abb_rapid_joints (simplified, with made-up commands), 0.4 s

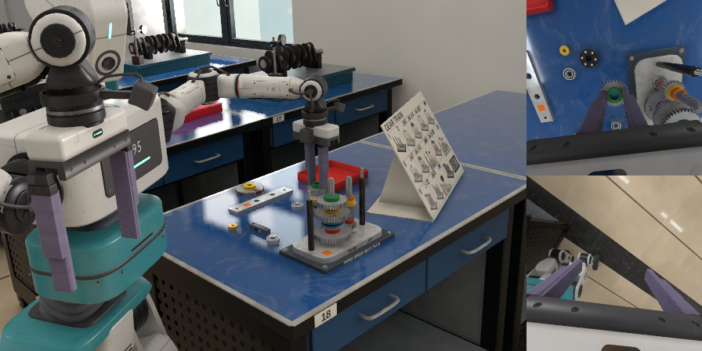R joints -3 121 33 101 -52 108 -152, 333 -384 398, 0 0 -100, 0 -100 0, 128. L joints 72 97 -73 95 -88 88 61, 335 579 126, 1 0 -100, 88 -47 0, 31. Torso joints 357. Base. Camera 769 -944 731, -34 88 -34, 94 34 -6
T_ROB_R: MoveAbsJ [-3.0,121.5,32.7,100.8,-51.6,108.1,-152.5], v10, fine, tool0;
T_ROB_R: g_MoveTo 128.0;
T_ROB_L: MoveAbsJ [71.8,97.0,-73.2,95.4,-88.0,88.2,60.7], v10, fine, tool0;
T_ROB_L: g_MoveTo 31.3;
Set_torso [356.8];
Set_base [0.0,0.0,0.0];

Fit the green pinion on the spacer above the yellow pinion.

T_ROB_R: MoveAbsJ [-3.0,121.4,32.7,100.8,-51.7,108.1,-152.5], v10, fine, tool0;
T_ROB_L: MoveAbsJ [78.3,87.0,-61.5,91.2,-90.2,106.6,66.2], v300, fine, tool0;
T_ROB_L: g_MoveTo 20.5;
Set_base [-0.1,0.0,0.0];
